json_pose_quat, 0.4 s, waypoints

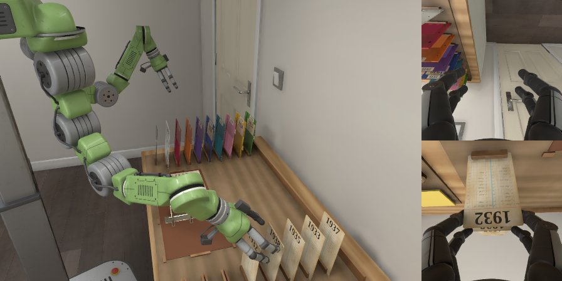R 367 -668 150, 67 -26 -70, 36 93 0, 77, tips 18 -48 147, 18 45 147, -18 45 147, -18 -46 147. L 589 218 288, 39 -15 -91, 35 94 0, 94, tips 18 55 147, 18 -55 147, -18 -55 147, -18 54 147. Base. Camera -48 -1060 719, 50 73 -46, 82 -57 -1
{"right": {"position": [0.367, -0.668, 0.150], "rotation": [0.382, 0.170, 0.906, -0.070], "gripper": 0.077, "thumb": [0.018, -0.048, 0.147], "index": [0.018, 0.045, 0.147], "middle": [-0.018, 0.045, 0.147], "ring": [-0.018, -0.046, 0.147]}, "left": {"position": [0.589, 0.218, 0.288], "rotation": [0.211, 0.173, 0.961, -0.038], "gripper": 0.094, "thumb": [0.018, 0.055, 0.147], "index": [0.018, -0.055, 0.147], "middle": [-0.018, -0.055, 0.147], "ring": [-0.018, 0.054, 0.147]}, "base": [0.000, 0.000, 0.000]}

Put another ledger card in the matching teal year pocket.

{"right": {"position": [0.368, -0.668, 0.153], "gripper": 0.073, "thumb": [0.018, -0.046, 0.147], "index": [0.018, 0.042, 0.147], "middle": [-0.018, 0.041, 0.147], "ring": [-0.018, -0.041, 0.147]}, "left": {"thumb": [0.018, 0.056, 0.147], "ring": [-0.018, 0.055, 0.147]}}
